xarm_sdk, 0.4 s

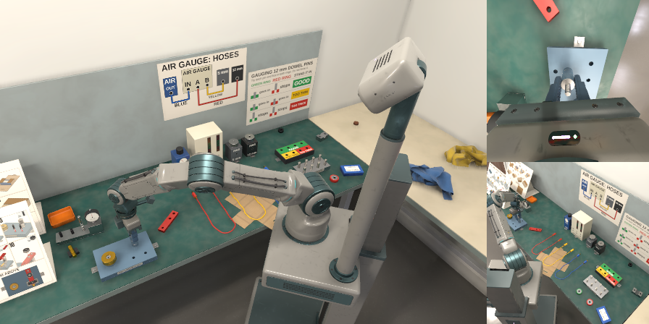R 663 148 875, 0 1 -100, -77 64 0, 25. Base. Camera 102 859 1908, 17 -76 -63, -97 -24 3
arm.set_servo_cartesian([663.3, 147.9, 874.6, 179.7, 0.2, -129.5])
arm.set_gripper_position(196)
base.move(0.0, 0.0, 0.0)

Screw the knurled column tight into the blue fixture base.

arm.set_servo_cartesian([662.4, 148.2, 876.5, 179.7, 0.2, -129.5])
arm.set_gripper_position(281)
